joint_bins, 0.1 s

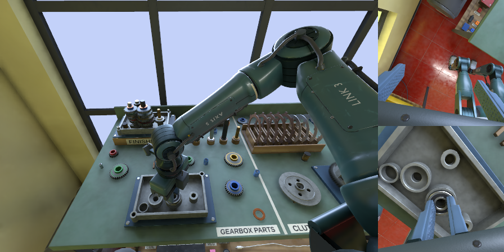R joints 109 22 -124 116 -85 59 -134, 360 -72 47, 1 0 -100, 67 -74 0, 20. L joints 146 82 -118 120 111 -110 40, 318 368 271, 0 0 -100, 0 -100 0, 110. Torso joints 371. Base. Head -20 38. Camera 108 -30 492, 74 -27 -61, -34 -94 0

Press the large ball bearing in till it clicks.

128 128 128 128 128 128 128 46 128 128 128 128 128 128 128 255 128 128 128 128 128 128
